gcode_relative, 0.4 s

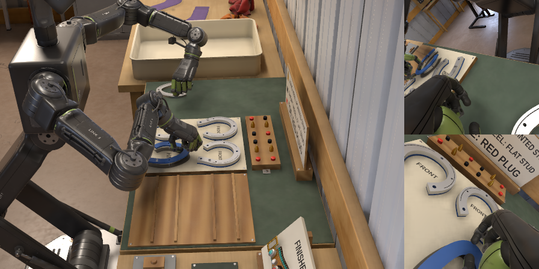R 425 -84 19, -1 -1 -100, 100 0 -1, 8, tips 17 30 107, 18 62 108, 6 45 63, -10 42 56, -22 41 51. L 405 283 35, -3 -1 -100, 49 87 -3, 16, tips 17 -25 106, 17 -69 108, 6 -44 74, -10 -40 66, -21 -39 59. Base. Camera 483 -1626 1076, 0 84 -54, 100 -2 -4

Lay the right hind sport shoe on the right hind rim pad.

T1 G91 G1 X0.0 Y0.0 Z0.0 A0.0 B0.0 C0.0 S0.0
T2 G91 G1 X-25.6 Y28.9 Z-0.3 A0.1 B-0.6 C-16.3 S16.3
